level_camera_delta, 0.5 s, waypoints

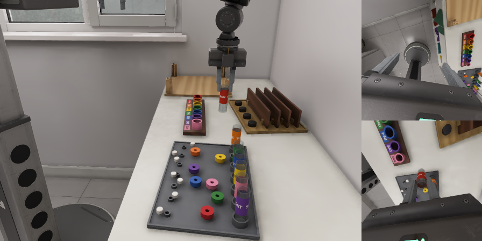R 141 278 844, 0 100 0, 100 0 -7, 26. L -295 55 1279, 0 100 0, 85 0 -52, 110. Camera 473, 0 42 91, 100 0 0

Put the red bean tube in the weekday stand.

R461524694499500500474 L499500500500500500500
